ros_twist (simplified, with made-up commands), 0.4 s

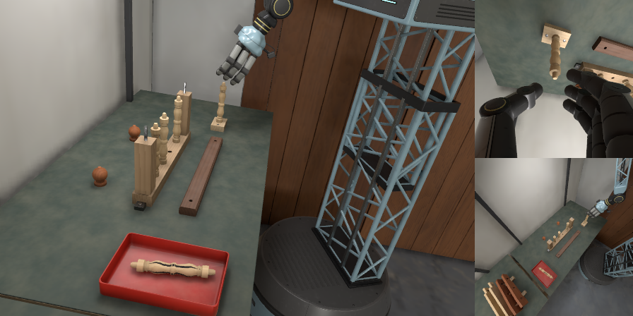R 441 -252 214, 50 -7 -87, 15 99 1, 37, tips 0 -31 175, 30 29 178, 0 29 178, -30 29 178. Camera 772 954 571, -28 -83 -49, -96 25 13

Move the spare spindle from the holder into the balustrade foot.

twist: {linear: {x: 0.007, y: 0.004, z: -0.108}, angular: {x: -0.01, y: 0.00, z: 0.02}}
gripper: {position: 0.031}
thumb: {thumb_x: 0.000, thumb_y: 0.004, thumb_z: 0.000}
index: {index_x: 0.000, index_y: -0.002, index_z: 0.000}
middle: {middle_x: 0.000, middle_y: -0.003, middle_z: 0.000}
ring: {ring_x: 0.000, ring_y: -0.004, ring_z: 0.000}
